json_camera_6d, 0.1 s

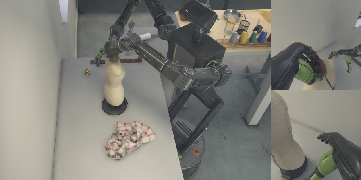R -166 -165 1841, 17 95 25, -93 23 -27, 96, tips 15 -21 118, 21 115 119, 4 115 120, -13 116 116, -28 113 96. L -115 -206 1582, 0 25 97, 99 14 -4, 42, tips 15 -18 125, 21 -74 125, 4 -76 125, -13 -68 121, -27 -71 109. Base. Camera 1509, 4 -66 -75
{"right": {"position": [-0.166, -0.165, 1.841], "rotation": [0.315, 0.191, -0.930, -0.934, 0.233, -0.269], "gripper": 0.096, "thumb": [0.015, -0.021, 0.118], "index": [0.021, 0.115, 0.119], "middle": [0.004, 0.115, 0.120], "ring": [-0.013, 0.116, 0.116], "little": [-0.028, 0.113, 0.096]}, "left": {"position": [-0.115, -0.206, 1.582], "rotation": [0.146, -0.958, 0.247, 0.989, 0.142, -0.037], "gripper": 0.042, "thumb": [0.015, -0.018, 0.125], "index": [0.021, -0.074, 0.125], "middle": [0.004, -0.076, 0.125], "ring": [-0.013, -0.068, 0.121], "little": [-0.027, -0.071, 0.109]}, "base": [0.000, 0.000, 0.000]}

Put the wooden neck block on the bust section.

{"right": {"position": [-0.166, -0.165, 1.841], "rotation": [0.316, 0.192, -0.929, -0.935, 0.232, -0.269], "gripper": 0.096, "thumb": [0.016, -0.021, 0.118], "index": [0.021, 0.114, 0.119], "middle": [0.004, 0.116, 0.120], "ring": [-0.013, 0.116, 0.116], "little": [-0.028, 0.113, 0.096]}, "left": {"position": [-0.116, -0.202, 1.586], "rotation": [0.130, -0.959, 0.252, 0.991, 0.123, -0.045], "gripper": 0.027, "thumb": [0.016, -0.029, 0.123], "index": [0.021, -0.068, 0.124], "middle": [0.004, -0.071, 0.124], "ring": [-0.013, -0.068, 0.121], "little": [-0.027, -0.071, 0.109]}, "base": [0.000, 0.000, 0.000]}
